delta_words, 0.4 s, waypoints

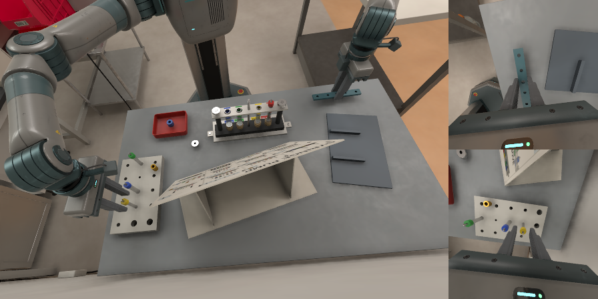R -349 552 140, 0 100 0, 7 0 -100, 34. L 356 623 539, 0 100 1, 7 1 -100, 23. Camera 659, -9 88 46, 99 10 0

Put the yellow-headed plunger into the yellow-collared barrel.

R down 8 cw 1 L right 1 cw 1 close 10
